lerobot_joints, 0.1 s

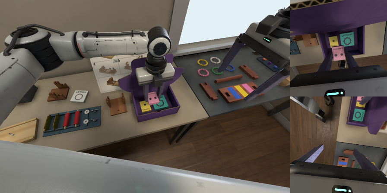R joints 114 51 -104 101 106 -93 -64, 456 -261 1063, 0 0 -100, 92 39 0, 128. L joints 85 16 -89 92 86 -90 99, 439 20 932, -1 0 -100, 38 -92 -1, 47. Torso joints 395. Base. Head 8 55. Camera 142 10 1354, 57 8 -81, 15 -99 0
{"right_j1.pos": 114.4, "right_j2.pos": 51.4, "right_j3.pos": -103.5, "right_j4.pos": 101.1, "right_j5.pos": 105.7, "right_j6.pos": -92.9, "right_j7.pos": -64.5, "right_grip.pos": 100, "left_j1.pos": 85.2, "left_j2.pos": 15.8, "left_j3.pos": -89.2, "left_j4.pos": 92.4, "left_j5.pos": 85.7, "left_j6.pos": -90.0, "left_j7.pos": 99.3, "left_grip.pos": 37, "t1.pos": 395.2, "forward.pos": 0.0, "left.pos": 0.0, "turn_left.pos": 0.0, "pan.pos": 8.4, "tilt.pos": 54.6}

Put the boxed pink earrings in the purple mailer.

{"right_j1.pos": 114.2, "right_j2.pos": 51.5, "right_j3.pos": -103.6, "right_j4.pos": 101.3, "right_j5.pos": 105.6, "right_j6.pos": -92.6, "right_j7.pos": -64.4, "right_grip.pos": 100, "left_j1.pos": 84.5, "left_j2.pos": 8.9, "left_j3.pos": -89.3, "left_j4.pos": 84.1, "left_j5.pos": 84.7, "left_j6.pos": -89.2, "left_j7.pos": 97.7, "left_grip.pos": 35, "t1.pos": 397.2, "forward.pos": 0.0, "left.pos": 0.0, "turn_left.pos": 0.0, "pan.pos": 8.3, "tilt.pos": 54.6}
